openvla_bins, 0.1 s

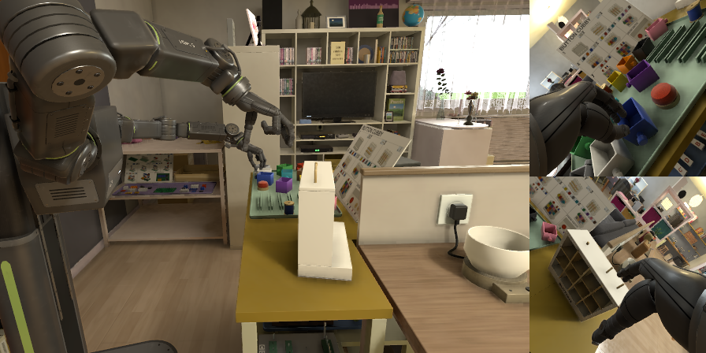R 5 -71 680, 10 96 27, 98 -15 16, 81, tips 13 -11 103, 20 89 104, 5 90 105, -8 34 56, -18 32 50. L -28 -41 1398, 23 95 20, -92 15 36, 10, tips 12 -28 105, 20 -51 105, 5 -51 106, -8 -34 55, -18 -33 50. Base. Camera 1200, -2 -96 -27

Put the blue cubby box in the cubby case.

128 128 128 128 128 128 255 128 128 128 128 128 128 128 128 128 128 128 128 128 128 128 128 131 129 128 128 128 33 128 128 128 128 128 128 128 128 128 128 128 128 128 128 128 128 128 128
